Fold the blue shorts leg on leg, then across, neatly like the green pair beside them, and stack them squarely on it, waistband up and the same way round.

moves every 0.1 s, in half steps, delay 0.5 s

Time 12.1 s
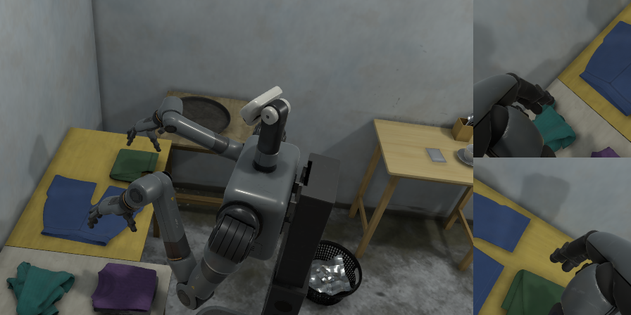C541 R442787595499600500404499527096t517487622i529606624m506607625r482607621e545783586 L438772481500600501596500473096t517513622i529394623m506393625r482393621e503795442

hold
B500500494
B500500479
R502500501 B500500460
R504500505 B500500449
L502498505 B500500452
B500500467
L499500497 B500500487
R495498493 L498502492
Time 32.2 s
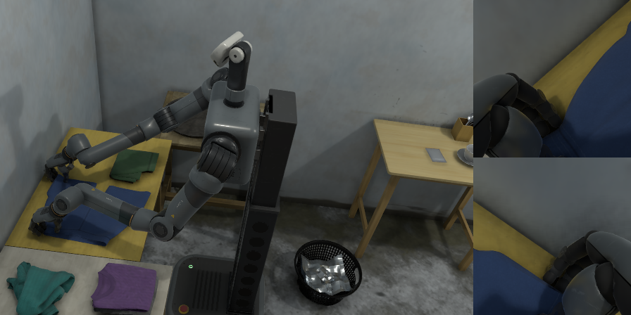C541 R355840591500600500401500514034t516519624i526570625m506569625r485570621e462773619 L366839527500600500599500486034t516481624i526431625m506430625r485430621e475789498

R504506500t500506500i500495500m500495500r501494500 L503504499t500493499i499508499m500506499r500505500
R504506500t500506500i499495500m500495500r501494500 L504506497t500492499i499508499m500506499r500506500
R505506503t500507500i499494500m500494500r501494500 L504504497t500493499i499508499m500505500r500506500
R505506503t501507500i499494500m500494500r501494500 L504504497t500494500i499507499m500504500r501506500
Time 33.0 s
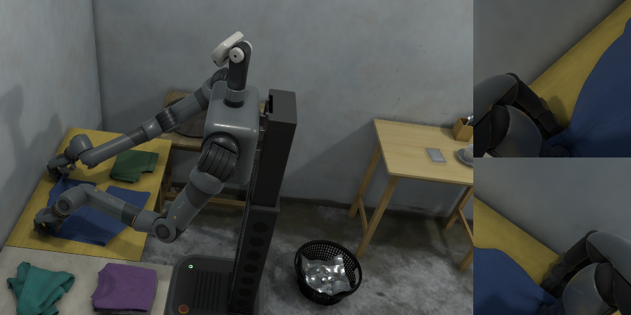C541 R357839590500600500401500514012t516529624i524558625m506557625r487556621e463775621 L368839526500600500599500486009t516470624i524446625m506443624r487443621e478790497

Rt502520494i499489496m500494497 Lt502479493i499513495m500506496
Rt504535484i498480491m500490494 Lt504464485i498521491m500510494r500501500
Rt507544476i498474486m500486492 Lt507454475i498527485m500514492
Li498527486
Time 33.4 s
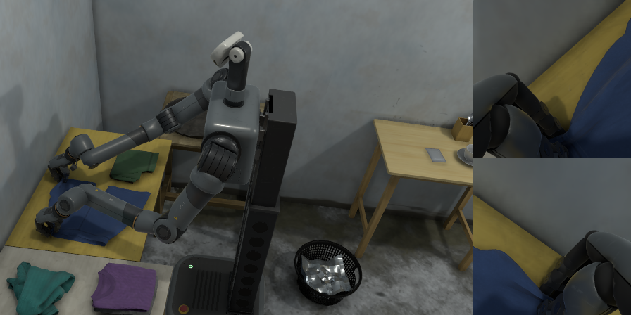C541 R358839590500600500401500514002t516533624i524553625m506551625r487549621e464776621 L369839526500600500599500486004t516468625i524448626m506447626r487450621e478790497

Lt507456476
hold
hold
R501496503500502500500 L501500498
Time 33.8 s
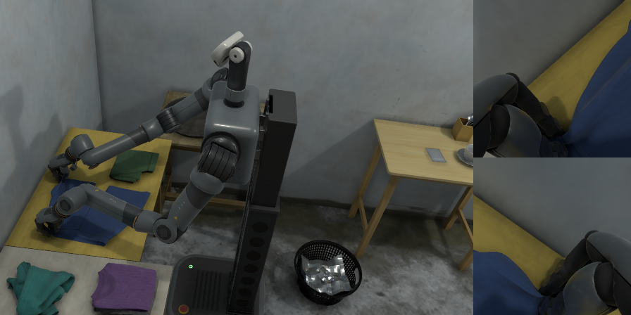C541 R358839590500600500401500514000t516536624i524551625m506551625r487548621e464776621 L369839526500600500599500486002t516466624i524449625m506448625r487452621e478790497

R503486504501502503500 L501492498499502502500
R504480502500500504500t507541477 L503488499500502504500
R506474501500500504500 L505484498502500505500i498528485
R511466501502500505500 L508480498502500505500
R514464499502500505500 L508480498501500507500
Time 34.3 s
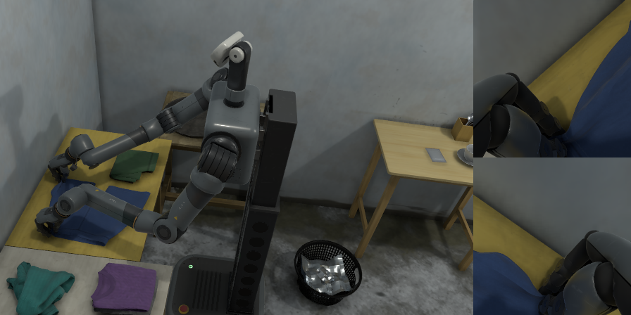C541 R358839590500600500401500514000t516537624i524551625m506551625r487548621e464776622 L369839526500600500599500486001t516465624i524448625m506448625r487453621e479790497

R517464498501500507500 L511478497501500507500
R522462498501500507500e519510528 L514478496501500507500
R530460496502500508500 L517478498501500507500
R534460496502500508500 L520478497501500507500
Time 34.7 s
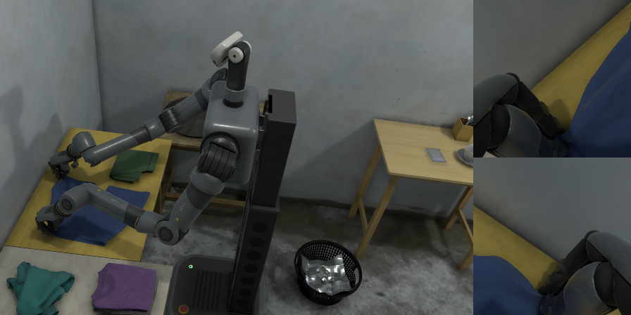C541 R359834590497600500401497515000t516537624i524551625m506551625r487548621e466777624 L370836526497600501599503485000t516465624i524448625m506448625r487453621e480791496

R540462494501500507500m500485492 L522478496500500509500
R544464494501500507500 L525480495501500510500
R548466492502500508500 L527482496502500508500
R549470493502500508500 L527484496501500507500
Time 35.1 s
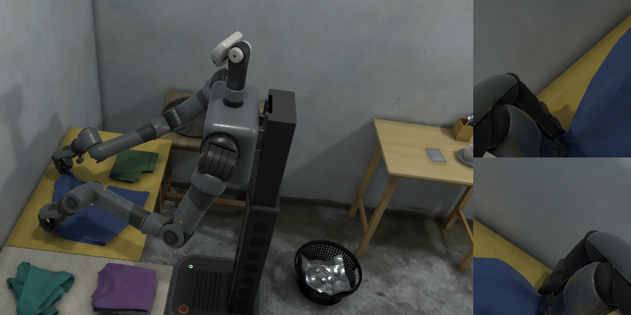C541 R363826590491600501401491515000t516537624i524551625m506551625r487548621e470780630 L372831526491600502599509485000t516465624i524448625m506448625r487453621e485792494

R549474493501500507500 L526486498501500507500
R549478493501500507500 L526488498501500507500
R547482493501500507500e531508519 L525490495501500507500
R544486494501500507500 L524492497501500507500
